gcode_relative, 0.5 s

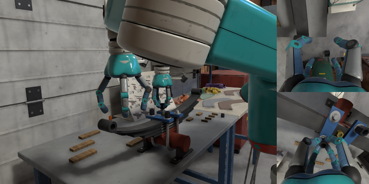R 452 8 179, -1 0 -100, 46 89 0, 15, tips 0 -13 123, 16 0 123, 0 15 123, -13 0 123. L 375 367 258, -1 -1 -100, -78 -63 1, 77, tips 0 45 123, 45 0 123, 0 -45 123, -45 0 123. Base. Camera 77 765 381, 54 -83 -17, -84 -54 -3

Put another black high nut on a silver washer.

T1 G91 G1 X-1.3 Y-0.2 Z-0.1 A-0.1 B-0.3 C-40.7 S0.1
T1 M100 (thumb) 0.0 8.1 -5.1
T1 M100 (index) -11.0 0.0 -9.0
T1 M100 (middle) 0.0 -10.0 -8.0
T1 M100 (ring) 10.9 0.0 -7.9
T2 G91 G1 X0.0 Y0.0 Z0.0 A0.0 B0.0 C0.0 S76.5
